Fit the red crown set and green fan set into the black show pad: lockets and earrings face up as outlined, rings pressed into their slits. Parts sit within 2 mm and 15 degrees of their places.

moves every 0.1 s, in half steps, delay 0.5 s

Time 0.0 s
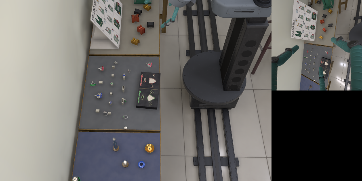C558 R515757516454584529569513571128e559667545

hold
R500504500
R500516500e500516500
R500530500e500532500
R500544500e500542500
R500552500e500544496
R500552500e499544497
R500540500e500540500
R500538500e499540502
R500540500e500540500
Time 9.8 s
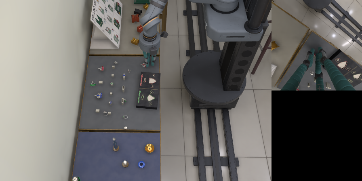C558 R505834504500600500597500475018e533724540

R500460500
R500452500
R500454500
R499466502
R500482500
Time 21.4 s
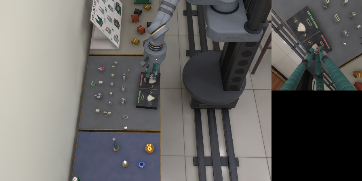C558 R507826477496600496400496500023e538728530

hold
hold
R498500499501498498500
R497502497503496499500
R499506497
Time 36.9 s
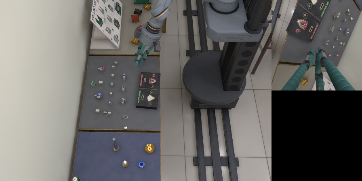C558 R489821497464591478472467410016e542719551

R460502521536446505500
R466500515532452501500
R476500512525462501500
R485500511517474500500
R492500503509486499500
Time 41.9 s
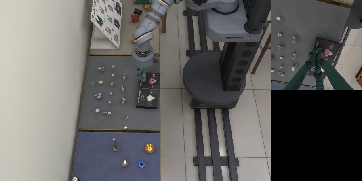C558 R496828477500600500561500580007e530733521

R500510500
R500512500
R500508500500500500512
R500504500
R500502500
hold
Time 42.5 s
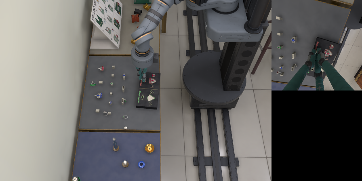C558 R496828477500600500560500580007e530734520

hold
hold
R500494500
R502488501
R504486500
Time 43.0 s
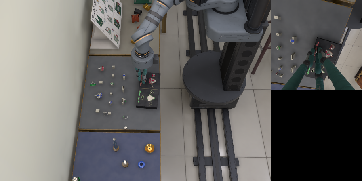C558 R496830477500600500561500580019e529734520

R509490499
R516496498
R522500498
R525502497
R520502497
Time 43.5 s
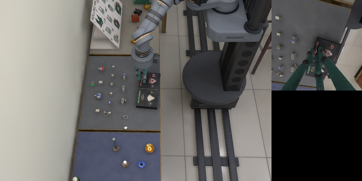C558 R496828477500600500561500580019e529734520

R516504498
R506502500
R487480501
R471460504
R478468502
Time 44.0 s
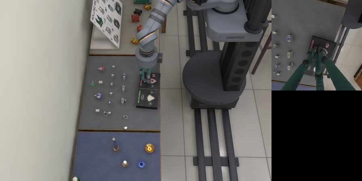C558 R501828476500600500560500580019e532732521

hold
hold
R499502502
hold
hold
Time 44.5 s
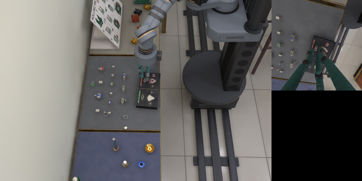C558 R499823477500600500561500580019e532730521

hold
R499516497501504498500
R498530495501508498500
R497534497500506500500
R498528499
R502516501
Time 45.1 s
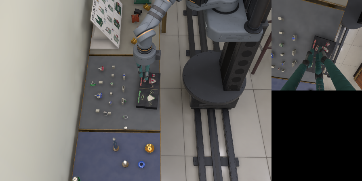C558 R498823477500600500560500580019e532730521

R500508500
hold
hold
R500502500500500500490
hold
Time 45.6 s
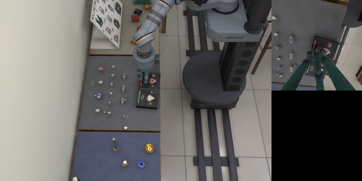C558 R498829476501600501563499577019e530734519

hold
hold
hold
hold
hold
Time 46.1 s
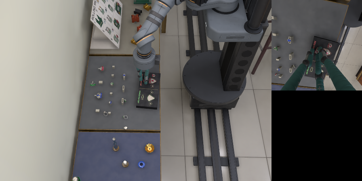C558 R498830476501600500563499577018e530734519

hold
R500492500
R503484497
R517482483
R534490468
R543496461
R542500463
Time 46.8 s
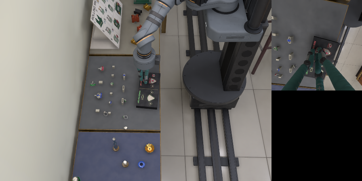C558 R498830476501600501563499577014e530734519

R526500478
R509500493498500499500
hold
hold
hold
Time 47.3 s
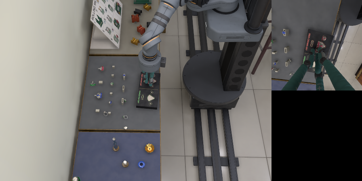C558 R505827469500600501563499577014e534733516

hold
hold
R502504501500496500500
R502508501502492501500
R502510501
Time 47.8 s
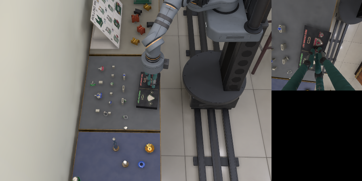C558 R507827468501600500564500577014e536733515

R500508500500498500500
R500506500
hold
hold
hold
R500504500
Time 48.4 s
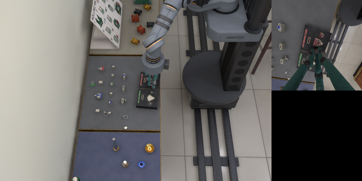C558 R508828468500600501561499579014e536733514

R500506500500500500510
R500504500500500500508
hold
hold
R500496500
R500474500
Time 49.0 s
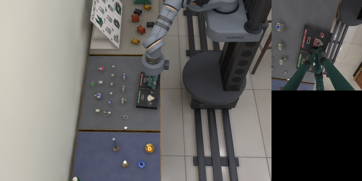C558 R508829468501600500560499580014e536734514

R500452500
R500446500
R499456502
R500476500
hold
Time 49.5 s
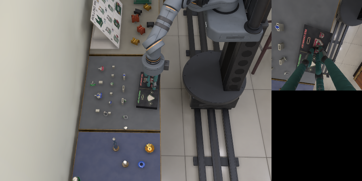C558 R508830468501600501561499580022e536734514

hold
hold
hold
B500505504
B500514511
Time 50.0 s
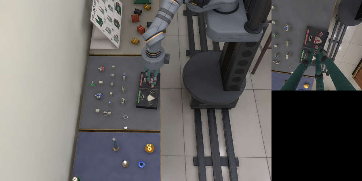C558 R508819468500600500560500580022e537729516

B501525520
B501535528
B502544534
B504552540
B506558545
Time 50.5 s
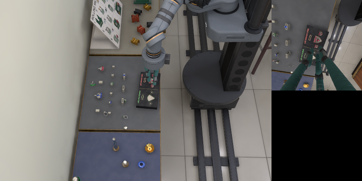C558 R508818466501600500560500580022e537729515

B508563549
B511565551
B514567553
B516566553
B518563551
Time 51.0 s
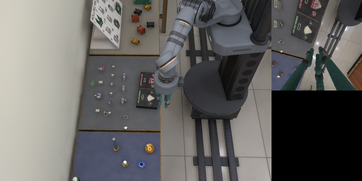C558 R522819431501600500550499587022e544729486

B519558548
B520553544
B520546539
B517538533
B514529526
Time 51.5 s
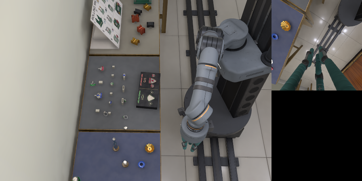C558 R546819378500600501532499595022e557730438

B511520518
B506511510
hold
hold
R499498502
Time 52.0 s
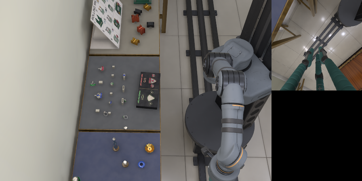C558 R566819342500600501518499598022e570730400

hold
hold
hold
hold
R490500509500502500506
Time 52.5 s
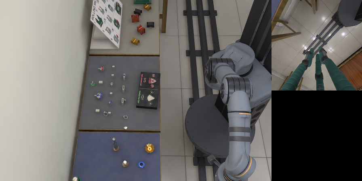C558 R569819336500600501515499599022e573730392

R478500524499504502500
R454500547500508504500
R436500567500512506500
R424500580500514506500
R424500582500514506500
R424502582500514506500
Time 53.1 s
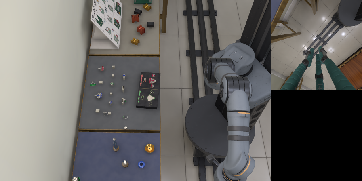C558 R568819337500600501516499599023e572729393

R422502581500514506500
R422500581502514507500
R422500581502514507500
R424502582500514506500
R423502584500514506500
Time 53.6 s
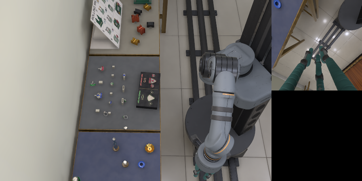C558 R550819356494600500527502596028e564721408

R421500583499516508500
R422500581499516508500
R422502581499514508500
R422502581500514506500
R422500581499514508500
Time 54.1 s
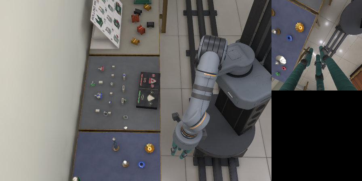C558 R530819379488599500539504592028e555715425

R424500582499514508500
R423500584497514507500
R421502583497514507500
R422502581497514507500
R422500581497514507500
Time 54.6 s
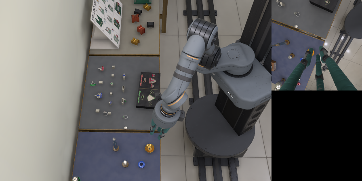C558 R509820401482598500551509586028e548712440

R422500581497514507500
R421500583497514507500
R421500583496514509500
R422500581496514509500
R422500581496514509500
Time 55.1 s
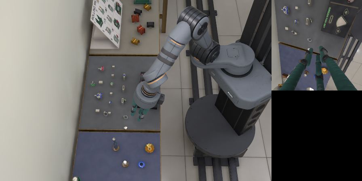C558 R488820423476597500561515578028e541711453

R424502582497514507500
R421500583495514507500
R422500581495514509500
R424500582495514509500
R430500576496512509500
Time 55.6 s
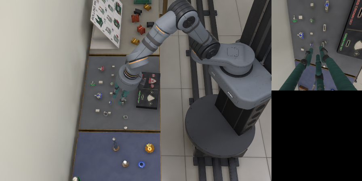C558 R467820446469595500569522569028e532713465

R450500554498508506500
R471500530499504504500
R488500510
hold
hold
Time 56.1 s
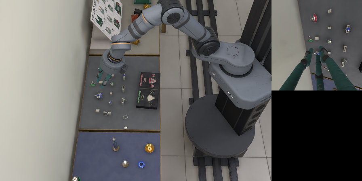C558 R447821468464593501576529558028e523719477

hold
hold
R493500502499502491500
R487500501499502480500
R480502501499502474500
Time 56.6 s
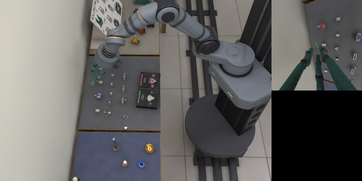C558 R441821474462592501577531556028e519722481

R478504500500500472500
R478504500501500470500
R483514500500502472500
R485540499500502478500
R489558500499502485500
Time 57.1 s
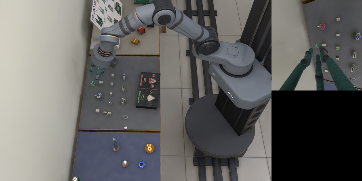C558 R439821474471596500580524555028e515724481

R494556500
R497540501
R499522502
R498512499500500500486
hold
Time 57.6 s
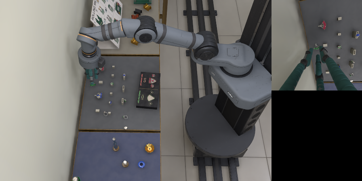C558 R435826474494600500584505554028e499745477

hold
hold
hold
hold
hold
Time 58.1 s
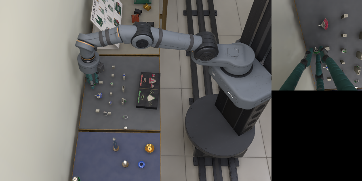C558 R434835474497600500584503554027e495753477

hold
R500490500
R500478500
R502454501
R506440500501504503500
R519450496499514508500e532432512
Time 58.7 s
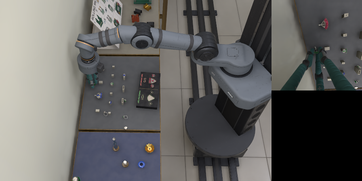C558 R434835474497600500584503554019e495753477

R533470491498522512500e553416523
R540480490495526513500e564422524
R551486483492536514500e573426522
R572494474488550515500
R588498472486560514500
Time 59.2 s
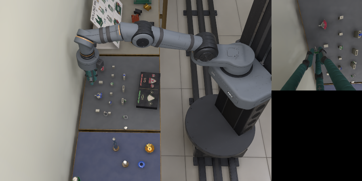C558 R434826474495600500585504553019e497749476

R599500470485568507500
R603504466482574497500
R603504466481576495500
R603502466481576493500
R605502465483574494500
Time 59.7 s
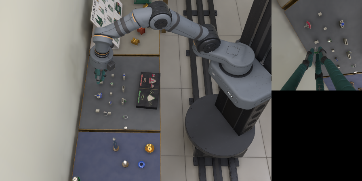C558 R446821470481598499595518524019e515728482

R603502465485576490500
R603502466487576482500
R598506469488574474500
R582522471494564470500
R562536479498550471500
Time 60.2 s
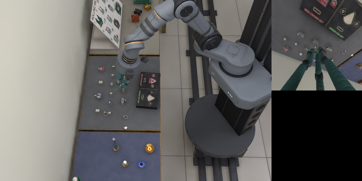C558 R473820461477597498588520457019e535714480

R535536488501528481500
R514526497498510493500
R504512500
hold
hold
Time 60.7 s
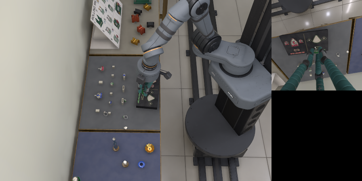C558 R499822452491600500543503410019e543709476

R498500499
hold
hold
hold
R502500501501504498500
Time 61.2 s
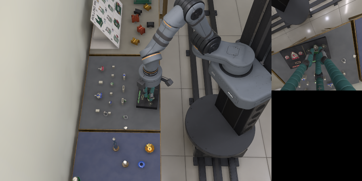C558 R504828451500600500531500405019e539711473

R502502501
R502506501501504498500
R500510500
R500510500500500500500
R500510500
R500506500
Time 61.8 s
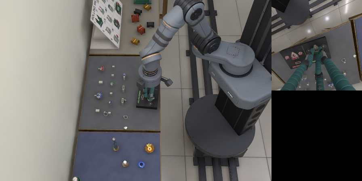C558 R504828451500600500530500405019e539711472

R500504500
hold
hold
hold
R500502500
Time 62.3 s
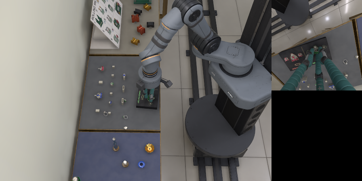C558 R504830451501600500529500404019e537712471

hold
R501500498
R501500498500500500510
R501500498500500500506
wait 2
R498496499499500502506
R489470500499504508500
R476446501496508516500
R446454501495520519500
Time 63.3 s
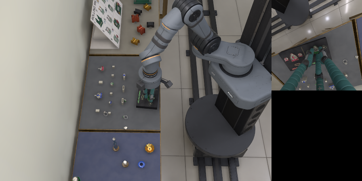C558 R504830450501600500529500404023e537712471

R416478502494530517500
R397498501497534503500
R400504503499532487500
R429504501502524479500
R460502500503514482500
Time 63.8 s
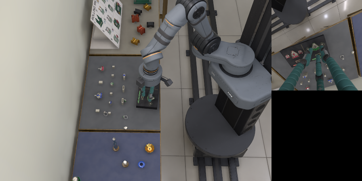C558 R502824450495600499526500404031e542710474

R484500498503506493500
R496500500
hold
hold
hold
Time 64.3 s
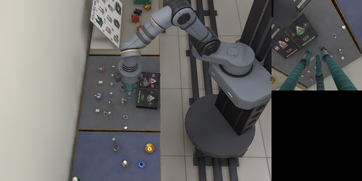C558 R479821451497600499499499400031e528716471

R499508497
R496520499
R498540499
R500552500
R500548500e484520498
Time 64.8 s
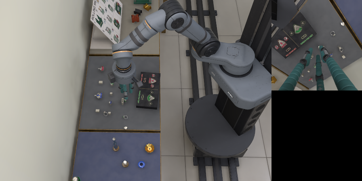C558 R477822451501600500497500400031e524718470

R500534500e489518502
R500518500
R500510500499500502487
hold
hold
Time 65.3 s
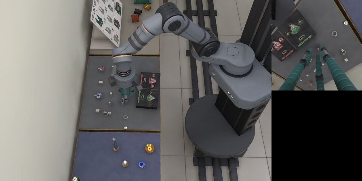C558 R477829451501600500497500400031e521721468

hold
hold
hold
hold
R503500503
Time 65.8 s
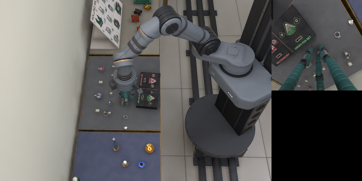C558 R477835451500600500497500400028e519724468

R506500507
R511500511
R516500515
R518500515
R518500515
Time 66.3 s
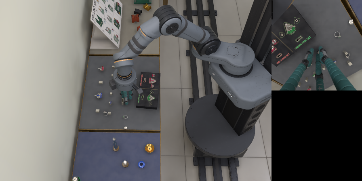C558 R477834451500600500497500400023e519724469

R514500514
R509500510501500498510
R505500504
hold
R500500500
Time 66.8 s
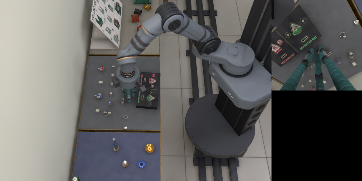C558 R480834454500600500497500400023e522722471

R500496500500498500500
R500470500499496502500
R502444501500488504495
R506440500500464511500
R509454499502436518500
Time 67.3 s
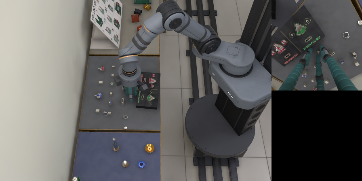C558 R482834456500600500497500400033e523721472

R509474499504420523500
R509488499509412527500
R511494500513412527500
R511496498516418525500
R507496498512440520500
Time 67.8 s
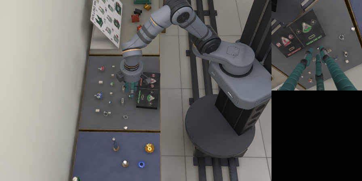C558 R483824456494600499516500401028e529716474

R504498500508462512500
R502500501505482504500
hold
hold
hold
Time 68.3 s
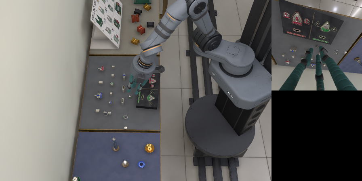C558 R486821456472596496579521442028e543710479

hold
hold
R494500500501502492491
R487500499503502482500
R477506498507502466500
